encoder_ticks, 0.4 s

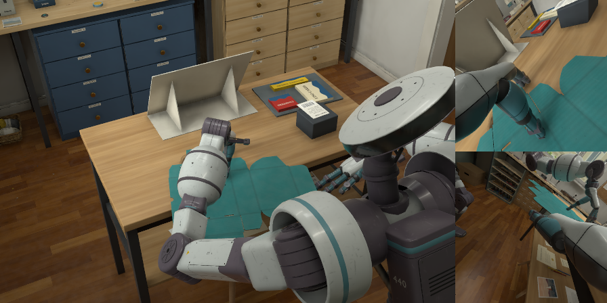R joints 52 67 -45 99 113 -60 -76, 577 -334 791, 1 17 -99, 9 98 17, 34, tips 73 128 92, 37 174 124, 6 190 125. L joints 71 21 -43 88 39 -73 9, 836 14 878, 2 0 -100, -84 54 -2, 119, tips 21 14 152, 30 -130 154, 5 -130 154. Torso joints 464. Base. Camera -510 655 2101, 71 -34 -62, -45 -89 -2
2635,2808,1540,3178,3331,1362,1178,34,73,128,92,37,174,124,6,190,125,2857,2282,1561,3046,2496,1223,2147,119,21,14,152,30,-130,154,5,-130,154,464,0,0,2048

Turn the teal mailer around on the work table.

2704,2809,1532,3233,3319,1343,1275,34,73,128,91,38,177,119,6,190,125,2852,2283,1561,3040,2498,1232,2140,119,17,12,152,30,-130,154,5,-131,154,464,0,0,2048
